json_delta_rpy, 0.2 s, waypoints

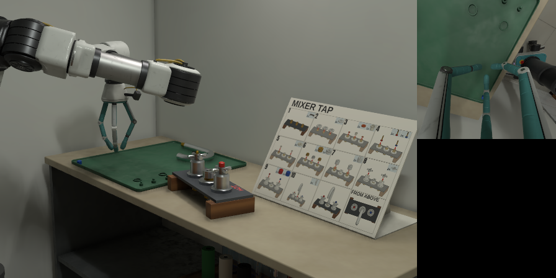R 427 -224 85, -1 0 -100, -80 60 0, 24, tips 0 -19 199, 16 9 200, -16 9 200. Base. Camera -1253 -1153 571, 91 34 -24, 35 -94 1

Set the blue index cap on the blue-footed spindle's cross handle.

{"arm": {"position": {"x": 17.4, "y": 68.1, "z": -15.2}, "rotation": {"roll": 0.2, "pitch": -0.4, "yaw": 5.0}, "index": {"index_x": 0.6, "index_y": 0.2, "index_z": 0.1}, "middle": {"middle_x": 0.1, "middle_y": -0.1, "middle_z": 0.0}}, "base": {"forward": 0.0, "left": 0.2, "turn_left": 0.0}}
